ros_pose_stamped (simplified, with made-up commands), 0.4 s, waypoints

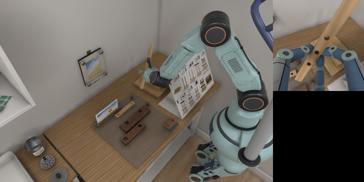R 533 -83 1020, 56 -63 -55, -83 -43 -36, 15, tips 0 -19 147, 10 10 144, -9 10 144. Base. Camera 185 776 1862, 30 -61 -73, -91 -42 -2
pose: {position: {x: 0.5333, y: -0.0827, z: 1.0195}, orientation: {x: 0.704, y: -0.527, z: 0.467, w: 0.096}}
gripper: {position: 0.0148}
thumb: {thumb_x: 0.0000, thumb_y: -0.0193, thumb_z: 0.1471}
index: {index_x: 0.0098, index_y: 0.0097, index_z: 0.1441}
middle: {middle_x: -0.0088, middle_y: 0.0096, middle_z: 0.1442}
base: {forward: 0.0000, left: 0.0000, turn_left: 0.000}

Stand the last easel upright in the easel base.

pose: {position: {x: 0.5001, y: -0.1668, z: 0.9879}, orientation: {x: 0.602, y: -0.563, z: 0.464, w: 0.326}}
gripper: {position: 0.0001}
thumb: {thumb_x: 0.0000, thumb_y: -0.0072, thumb_z: 0.1420}
index: {index_x: 0.0058, index_y: 0.0030, index_z: 0.1406}
middle: {middle_x: -0.0042, middle_y: 0.0018, middle_z: 0.1408}
base: {forward: -0.0002, left: 0.0000, turn_left: 0.000}
